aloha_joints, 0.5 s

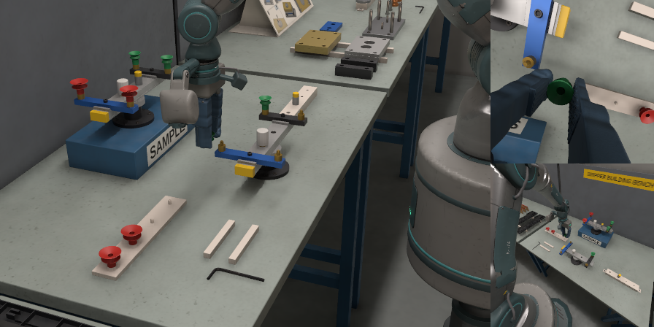R joints -16 35 100 -1 44 18, 574 150 139, 1 -2 -100, 2 100 -1, 25. Torso joints 244. Base. Camera 52 1275 744, 32 -82 -47, -93 -35 -1
[-0.277, 0.616, 1.746, -0.026, 0.770, 0.312, 0.28, 0.244, 0.000, 0.000, 0.000]

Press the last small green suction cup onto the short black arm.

[-0.045, 0.430, 2.007, -0.071, 0.707, 0.114, 0.00, 0.244, 0.000, 0.000, 0.000]
